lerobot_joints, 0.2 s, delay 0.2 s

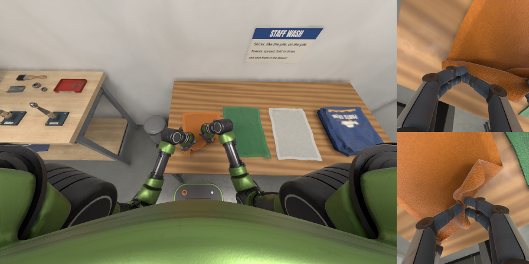R joints -18 -5 113 28 -78 137, 439 -55 887, 0 0 -100, -47 -88 0, 1, tips 0 -8 142, 12 11 145, -12 10 145. L joints -19 -13 118 28 -77 134, 390 63 878, 0 0 -100, 42 -91 0, 0, tips 0 4 141, 12 -1 142, -12 -9 146. Torso joints 678. Base. Head 0 63. Camera 95 0 1663, 45 0 -89, 0 -100 0
{"right_j1.pos": -17.5, "right_j2.pos": -5.3, "right_j3.pos": 112.9, "right_j4.pos": 27.6, "right_j5.pos": -78.1, "right_j6.pos": 137.2, "right_grip.pos": 1, "right_thumb_x.pos": 0.0, "right_thumb_y.pos": -8.3, "right_thumb_z.pos": 141.5, "right_index_x.pos": 11.5, "right_index_y.pos": 10.8, "right_index_z.pos": 144.9, "right_middle_x.pos": -11.5, "right_middle_y.pos": 9.8, "right_middle_z.pos": 144.9, "left_j1.pos": -18.8, "left_j2.pos": -12.7, "left_j3.pos": 118.4, "left_j4.pos": 28.3, "left_j5.pos": -77.3, "left_j6.pos": 134.1, "left_grip.pos": 0, "left_thumb_x.pos": 0.0, "left_thumb_y.pos": 4.3, "left_thumb_z.pos": 141.2, "left_index_x.pos": 11.5, "left_index_y.pos": -1.0, "left_index_z.pos": 142.3, "left_middle_x.pos": -11.5, "left_middle_y.pos": -9.2, "left_middle_z.pos": 145.8, "t1.pos": 677.8, "forward.pos": 0.0, "left.pos": 0.0, "turn_left.pos": 0.0, "pan.pos": -0.1, "tilt.pos": 63.0}

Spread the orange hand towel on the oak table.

{"right_j1.pos": -17.2, "right_j2.pos": -3.9, "right_j3.pos": 107.5, "right_j4.pos": 28.2, "right_j5.pos": -74.6, "right_j6.pos": 134.9, "right_grip.pos": 0, "right_thumb_x.pos": 0.0, "right_thumb_y.pos": 7.5, "right_thumb_z.pos": 133.8, "right_index_x.pos": 11.5, "right_index_y.pos": -4.0, "right_index_z.pos": 138.4, "right_middle_x.pos": -11.5, "right_middle_y.pos": -3.9, "right_middle_z.pos": 138.1, "left_j1.pos": -18.2, "left_j2.pos": -11.3, "left_j3.pos": 114.1, "left_j4.pos": 28.9, "left_j5.pos": -75.0, "left_j6.pos": 132.1, "left_grip.pos": 0, "left_thumb_x.pos": 0.0, "left_thumb_y.pos": -10.4, "left_thumb_z.pos": 133.0, "left_index_x.pos": 11.5, "left_index_y.pos": 7.2, "left_index_z.pos": 138.0, "left_middle_x.pos": -11.5, "left_middle_y.pos": 8.5, "left_middle_z.pos": 137.2, "t1.pos": 677.9, "forward.pos": 0.1, "left.pos": 0.1, "turn_left.pos": 0.0, "pan.pos": -0.1, "tilt.pos": 63.0}
